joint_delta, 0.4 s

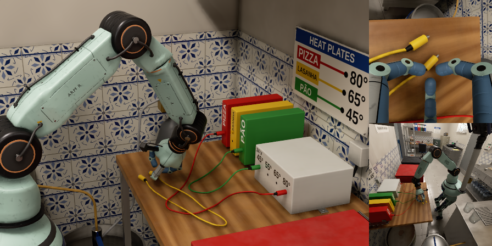R joints -14 40 104 51 50 -82, 397 264 25, -26 58 -77, 63 71 32, 18, tips 0 -17 133, 15 9 133, -15 9 133. Torso joints 285. Base. Camera -13 -1258 817, 29 88 -37, 95 -31 0

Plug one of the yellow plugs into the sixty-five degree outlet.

R491524489501495486501t500500500i500500500m500500500
